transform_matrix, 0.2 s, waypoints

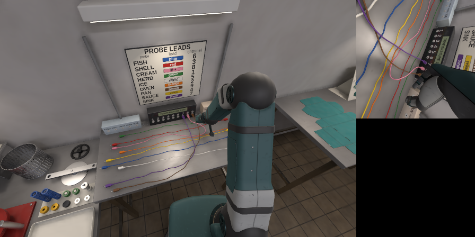R 613 -18 971, 45 -58 -68, 49 80 -36, 13, tips 16 27 124, 15 67 125, 7 44 74. Base. Head 0 48. Camera 19 172 1661, 67 -1 -74, -1 -100 0
matrix: -0.745 0.490 0.453 0.613 0.170 0.796 -0.581 -0.018 -0.645 -0.356 -0.676 0.971; gripper: 0.013; thumb: 0.016 0.027 0.124; index: 0.015 0.067 0.125; middle: 0.007 0.044 0.074
base: 0.000 0.000 0.000
head: -0.009 0.839

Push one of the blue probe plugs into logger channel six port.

matrix: -0.702 0.597 0.388 0.604 0.304 0.744 -0.594 -0.050 -0.644 -0.299 -0.704 0.969; gripper: 0.014
head: -0.009 0.837
